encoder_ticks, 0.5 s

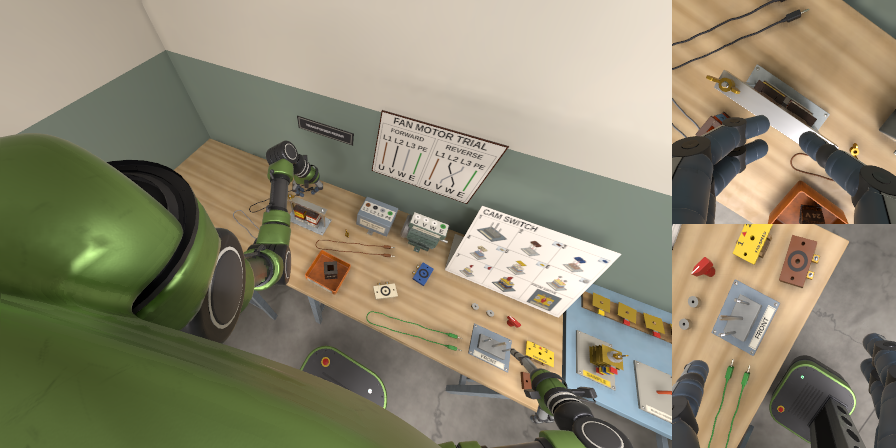R joints 52 -21 123 45 -86 91, 339 -401 196, 22 -14 -97, -80 -59 -10, 126, tips 0 -75 146, 12 74 147, -12 74 147. L joints 29 21 82 36 -91 93, 590 446 211, 12 15 -98, 53 -84 -7, 25, tips 0 21 145, 12 -21 147, -12 -21 147. Torso joints 841. Camera 93 35 983, 46 26 -85, 50 -87 0
2637,1809,3451,2561,1064,3084,126,0,-75,146,12,74,147,-12,74,147,2383,2283,2985,2455,1013,3107,25,0,21,145,12,-21,147,-12,-21,147,841

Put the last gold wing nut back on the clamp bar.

2637,1809,3450,2562,1064,3084,126,0,-75,146,12,74,147,-12,74,147,2241,2233,2972,2454,1126,3273,25,0,21,145,12,-21,147,-12,-20,146,841
